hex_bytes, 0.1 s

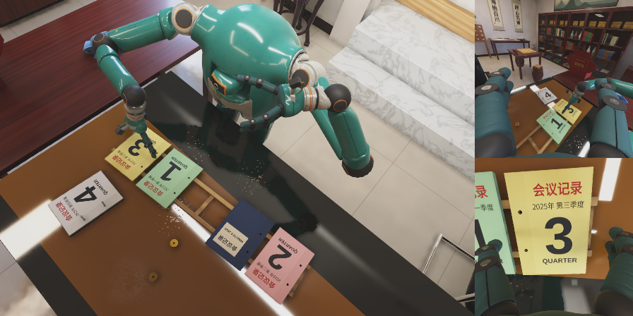R -289 1076 676, -11 98 -17, -80 1 60, 126, tips 0 -88 137, 12 87 138, -12 88 138. L 72 623 528, -100 7 -7, -8 -6 100, 126, tips 0 75 145, 12 -74 147, -12 -74 147. Base. Camera 1904, 8 86 51, 100 -9 0

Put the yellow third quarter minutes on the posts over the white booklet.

8067F882F8008008000008008008008008008008007F4806800800800800800800000800800800800800800800800800800800800
